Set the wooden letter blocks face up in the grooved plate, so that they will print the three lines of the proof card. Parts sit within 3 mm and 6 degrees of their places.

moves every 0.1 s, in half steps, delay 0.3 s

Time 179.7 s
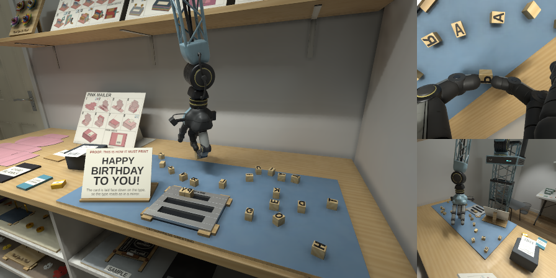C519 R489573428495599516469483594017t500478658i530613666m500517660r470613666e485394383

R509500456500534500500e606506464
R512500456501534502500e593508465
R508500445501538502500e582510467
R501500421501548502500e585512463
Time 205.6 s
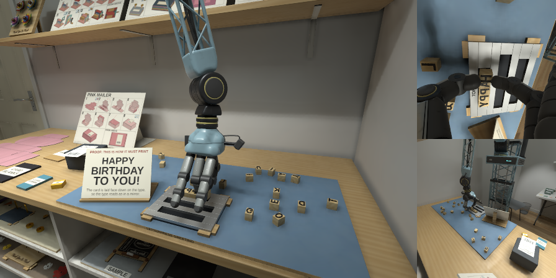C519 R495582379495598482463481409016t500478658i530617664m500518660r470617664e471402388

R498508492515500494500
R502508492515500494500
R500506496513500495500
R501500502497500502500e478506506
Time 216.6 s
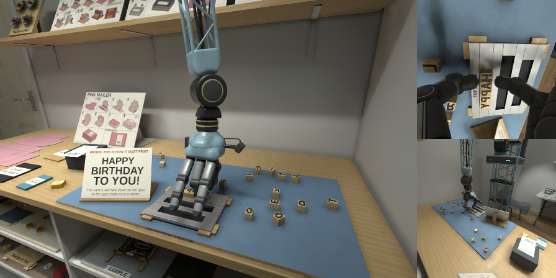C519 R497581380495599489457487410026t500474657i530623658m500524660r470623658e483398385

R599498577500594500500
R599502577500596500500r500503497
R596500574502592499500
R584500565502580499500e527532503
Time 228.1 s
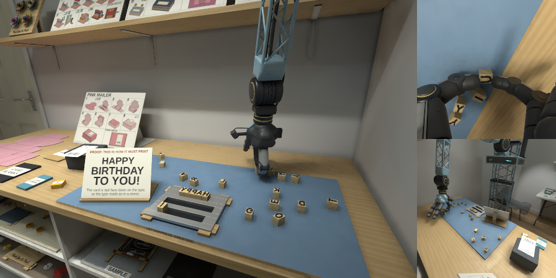C519 R542586420500599514503486599017t500477657i530620661m500517660r470620661e537412365

R500480500i500497502
R496460498500498500500
R480440486500492500500
R461434469500482500500
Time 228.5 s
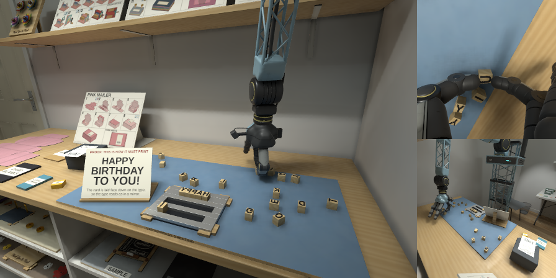C519 R542586420500599514503486599017t500477657i530615665m500517660r470614665e537410364

R433452448500458500500
R411478429500432500500
R396498419500410500500
R392502417501398502500
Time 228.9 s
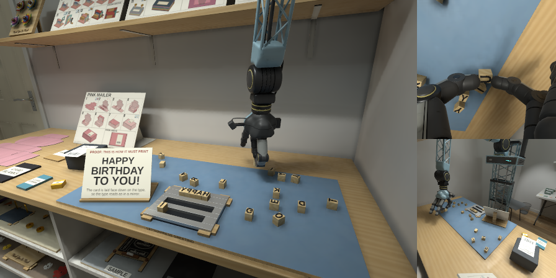C519 R534573414499599514489486598017t500477657i530614666m500517660r470614666e534397362

R391502415499394503500
R391500415499392503500
R389502416499394503500
R391502419499396503500
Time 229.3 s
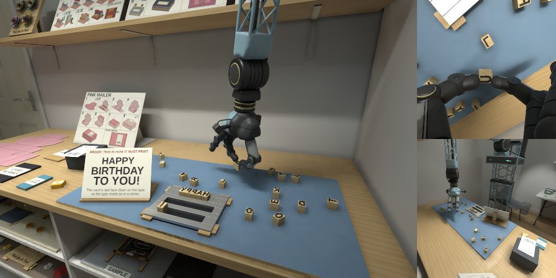C519 R516573400491599512436485576017t500477657i530614666m500517660r470614666e529392363

R400502426498404501500
R412502431498414501500e405496548
R417502435498418501500e402500542
R423502438498414501500
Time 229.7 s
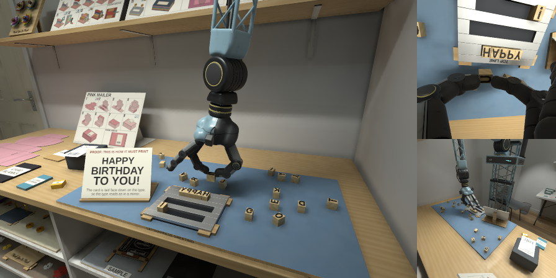C519 R492573381484599502401484505017t500477657i530614666m500517660r470614666e514390371

R430502446498412501500e410502531
R449502463497416499500e470506512
R471504478497420499500e544514493
R489510488498426501500e575524487
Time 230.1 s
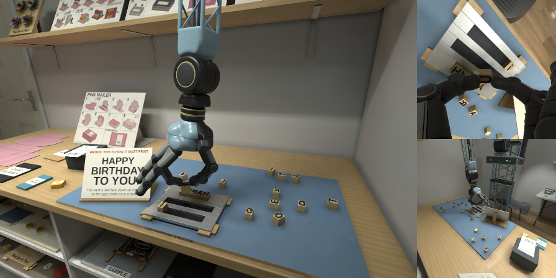C519 R476573369485599492416483448017t500477657i530614666m500517660r470614666e492389379

R495526496498440501500e556540498
R495540499498456501500e517548513
R497540502498478501500
R500530500500492500500
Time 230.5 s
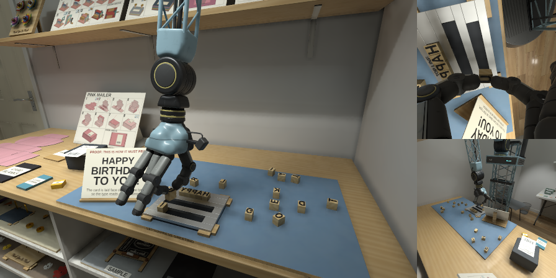C519 R473575366492598484454482413017t500477657i530614666m500517660r470614666e500394379

hold
hold
hold
R502500499
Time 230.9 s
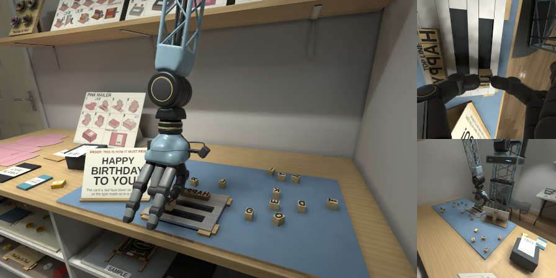C519 R472581366493598483464482409017t500477657i530614666m500517660r470614666e498400382

hold
hold
Rt500502500i500499501r500499500
hold
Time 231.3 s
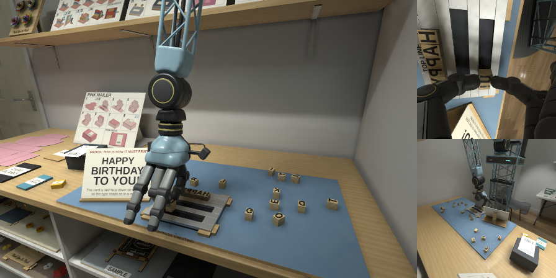C519 R472581366494598483463482409016t500477657i530614666m500517660r470614666e497400382

R497502499e506502499
R492502502m500498499e506506499
R491504501t500502499e511508498
R494504501e517510497
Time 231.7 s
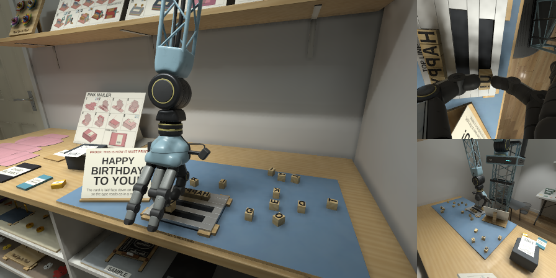C519 R472581366494598483463482409016t500478658i530613666m500517660r470612666e498400382

R497506502e521512497
R499504505e517506497
R499504503502500499500e504506500
R500504500505500497500e503502501
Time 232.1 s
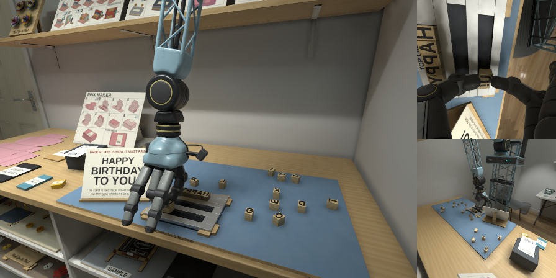C519 R470582366494598483463482409016t500478658i530613666m500517660r470613666e501402381

R498504497508500498500e503506501
R497506495510500497500e527516494
R495508496510500497500e562526483
R497504499508500498500e567524480
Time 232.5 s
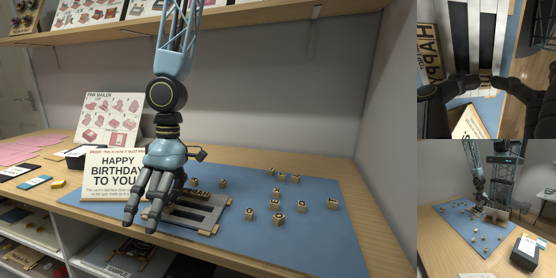C519 R470583367495599485463484409016t500478658i530613666m500517660r470613666e501403381

R500500500e537514488
Re511504496
hold
hold
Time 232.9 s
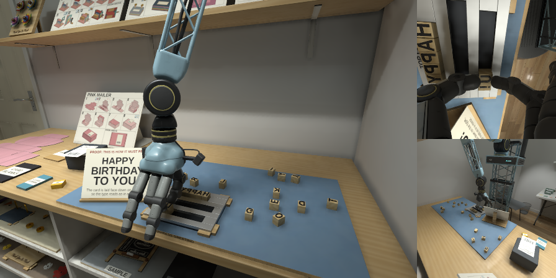C519 R470584366497600491463490408017t500478658i530613666m500518660r470613666e511407379

Rt500501500m500499500
R500502500t500499500m500501500
hold
hold
